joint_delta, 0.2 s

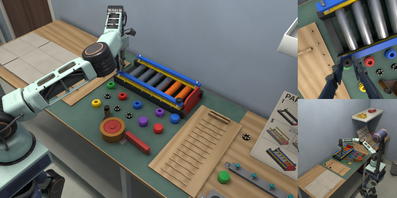R joints 26 74 79 68 -71 86 -134, 647 75 126, 0 0 -100, -11 -99 0, 28. Torso joints 370. Base. Camera -102 -668 924, 57 42 -70, 61 -79 2

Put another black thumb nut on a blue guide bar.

R500502495503500493521472 B500500500
